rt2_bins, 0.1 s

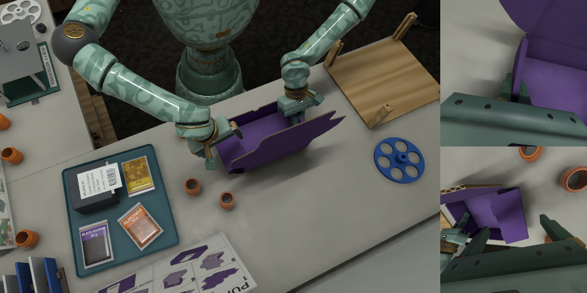R 542 -191 128, 0 34 -94, -3 -94 -34, 106. L 550 82 30, 51 -1 -86, -3 -100 -1, 9. Camera 851 -346 907, -36 18 -92, 42 91 1

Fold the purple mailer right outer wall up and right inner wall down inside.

0 128 133 114 137 129 128 10 127 128 126 128 128 128 239
